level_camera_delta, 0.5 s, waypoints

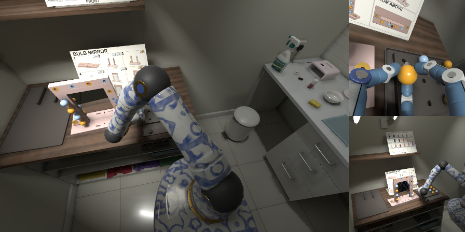R -196 654 512, 19 43 88, 98 -4 -19, 23, tips 0 -19 146, 18 10 146, -17 10 146. Base. Head -10 55. Camera 755, 0 82 57, 100 0 0

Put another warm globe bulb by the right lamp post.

R435491460536456463485t500508497i491495496m510494495 B500500500 E500500
